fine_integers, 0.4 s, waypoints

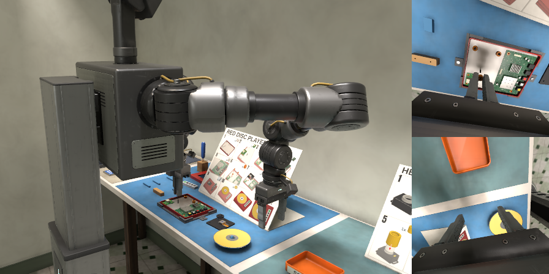R 399 -238 102, 0 0 -100, -100 -9 0, 76. L 312 197 58, 0 0 -100, 9 -100 0, 11. Base. Camera -322 -976 622, 53 81 -25, 84 -54 1
39853,-23768,10204,-23215,21147,-14,7578,31173,19674,5776,-31374,-1428,50,1063,0,0,0

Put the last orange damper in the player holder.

39869,-23837,10177,-23214,21145,-7,7578,31232,19706,4349,-31402,-1403,22,44,-15,0,-4
